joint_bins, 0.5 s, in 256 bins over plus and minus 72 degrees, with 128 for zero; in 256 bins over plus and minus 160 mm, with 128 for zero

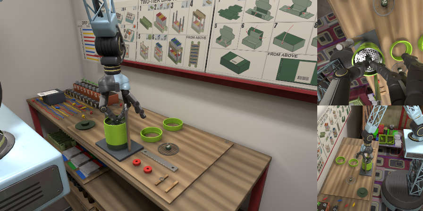R joints -17 29 9 128 -11 24 61, 515 210 935, 0 0 -100, 90 -43 0, 0, tips 0 -14 176, 30 95 176, 0 9 179, -30 99 175. Torso joints 556. Base. Camera 81 -400 1275, 69 62 -38, 66 -75 -2

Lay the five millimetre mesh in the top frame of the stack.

128 128 128 128 128 128 128 0 128 128 128 128 129 128 128 129 128 128 129 128 128 128 128 128
